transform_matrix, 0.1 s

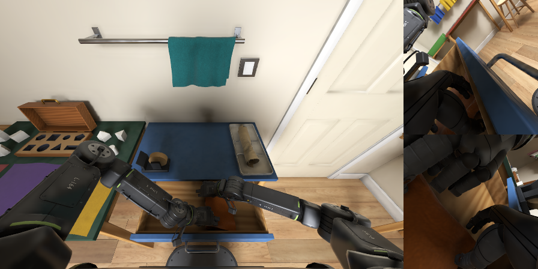R 380 -25 720, 33 0 -95, 0 100 0, 45, tips 13 10 105, 20 67 106, 5 68 105, -8 33 55, -18 33 50. L 259 -25 720, 9 -13 -99, 0 99 -13, 45, tips 13 -10 104, 20 -68 105, 5 -68 105, -8 -33 55, -18 -33 50. Base. Head 0 46. Camera 134 0 1384, 69 0 -72, 0 -100 0
right matrix: -0.945 0.000 0.327 0.380 -0.001 1.000 -0.001 -0.025 -0.327 -0.001 -0.945 0.720; gripper: 0.045; thumb: 0.013 0.010 0.105; index: 0.020 0.067 0.106; middle: 0.005 0.068 0.105; ring: -0.008 0.033 0.055; little: -0.018 0.033 0.050
left matrix: -0.996 -0.004 0.088 0.259 -0.016 0.991 -0.133 -0.025 -0.087 -0.134 -0.987 0.720; gripper: 0.045; thumb: 0.013 -0.010 0.104; index: 0.020 -0.068 0.105; middle: 0.005 -0.068 0.105; ring: -0.008 -0.033 0.055; little: -0.018 -0.033 0.050
base: 0.000 0.000 0.000
head: -0.001 0.803

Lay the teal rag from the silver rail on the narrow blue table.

right matrix: -0.945 0.000 0.327 0.379 0.000 1.000 0.000 -0.022 -0.327 0.000 -0.945 0.720; gripper: 0.044; thumb: 0.012 0.011 0.104; index: 0.020 0.068 0.106; little: -0.018 0.033 0.049
left matrix: -0.996 -0.003 0.088 0.259 -0.015 0.991 -0.133 -0.022 -0.087 -0.134 -0.987 0.720; gripper: 0.044; thumb: 0.013 -0.011 0.104; index: 0.020 -0.068 0.106; middle: 0.005 -0.068 0.106; ring: -0.008 -0.034 0.055
